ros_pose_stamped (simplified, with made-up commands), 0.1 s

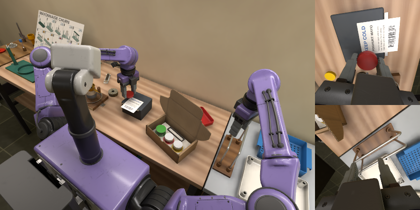R 440 -343 203, 0 0 -100, 94 -35 0, 49. L 433 182 107, 0 1 -100, -97 23 0, 47. Base. Camera -111 -313 721, 63 37 -69, 56 -83 6
right_pose: {position: {x: 0.4404, y: -0.3426, z: 0.2035}, orientation: {x: 0.821, y: 0.571, z: 0.000, w: 0.002}}
right_gripper: {position: 0.0491}
left_pose: {position: {x: 0.4327, y: 0.1822, z: 0.1074}, orientation: {x: -0.620, y: 0.785, z: 0.003, w: 0.001}}
left_gripper: {position: 0.0471}
base: {forward: 0.0000, left: 0.0000, turn_left: 0.000}

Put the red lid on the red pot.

right_pose: {position: {x: 0.4406, y: -0.3428, z: 0.2034}, orientation: {x: 0.821, y: 0.571, z: 0.000, w: 0.002}}
left_pose: {position: {x: 0.4164, y: 0.1160, z: 0.1073}, orientation: {x: -0.619, y: 0.785, z: 0.000, w: -0.001}}
left_gripper: {position: 0.0441}
